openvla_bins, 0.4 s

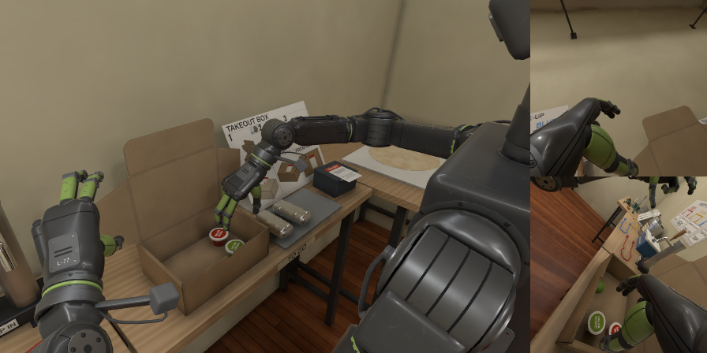R -61 99 784, -12 83 54, -74 28 -61, 83, tips 15 -3 124, 24 96 126, 6 96 126, -10 41 65, -21 39 59. L -243 52 481, -17 -15 97, 28 94 20, 89, tips 15 5 124, 24 -99 125, 6 -99 125, -10 -40 66, -21 -39 60. Base. Camera 1412, 2 -87 -49

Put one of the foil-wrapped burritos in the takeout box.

174 108 180 139 123 136 222 128 128 128 128 128 128 128 128 128 128 128 128 128 128 128 128 128 128 128 128 128 234 128 128 128 128 128 128 128 128 128 128 128 128 128 128 128 128 128 128
